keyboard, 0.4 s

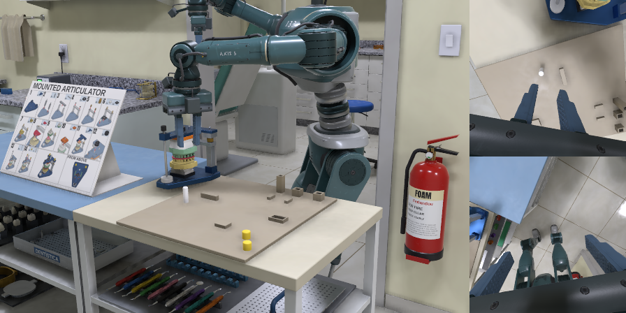R -121 141 1827, 0 100 0, -8 0 100, 110. L -119 309 1276, -2 100 3, 91 0 42, 30. Base. Camera 1332, 0 26 96, 100 2 0

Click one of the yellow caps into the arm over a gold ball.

L> d45 f29 s78 k1
